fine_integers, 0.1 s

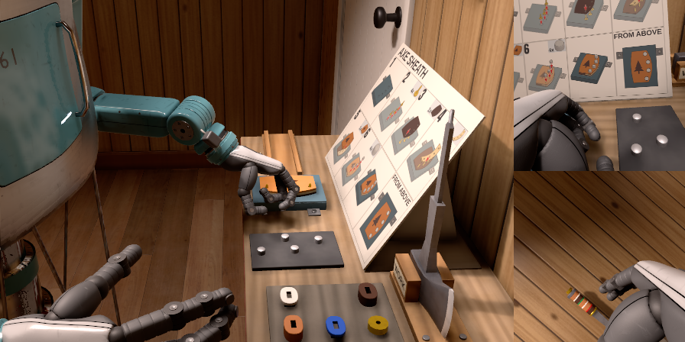R 415 -239 253, 45 89 9, 89 -45 5, 96, tips 15 -12 123, 21 106 124, 4 106 125. L 400 234 34, 34 -42 -84, -76 -65 1, 12, tips 17 -28 106, 18 -66 108, 6 -43 74. Base. Camera 584 -595 552, -22 86 -45, 97 25 -1
41548,-23935,25269,-14522,-9424,-16301,9600,1503,-1200,12308,2121,10562,12426,405,10632,12533,39967,23356,3441,25433,-11773,7365,1202,1672,-2756,10603,1771,-6610,10798,570,-4306,7363,0,0,0

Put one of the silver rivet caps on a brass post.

41563,-23903,25278,-14524,-9426,-16298,9600,1500,-1198,12309,2123,10560,12426,403,10630,12534,40098,22769,2747,26037,-10881,7697,1183,1675,-2748,10605,1766,-6622,10804,563,-4310,7413,-14,14,4
